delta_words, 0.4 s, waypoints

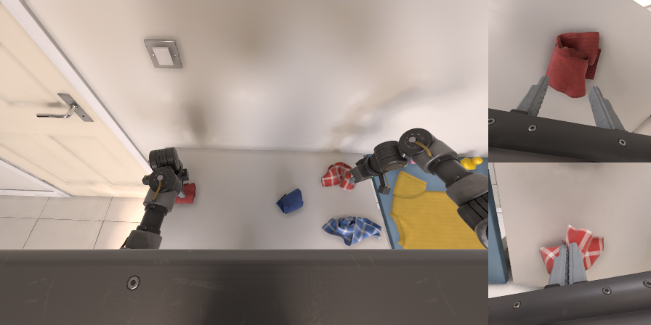R 429 760 356, -7 100 7, -94 -4 -33, 2. L -243 772 335, 0 100 0, -17 0 98, 60. Base. Head 0 60. Camera 1619, 0 87 50, 100 0 0

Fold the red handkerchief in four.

R left 2 up 62 away 7 tipaway 8 ccw 5 tipleft 6 close 2 L right 0
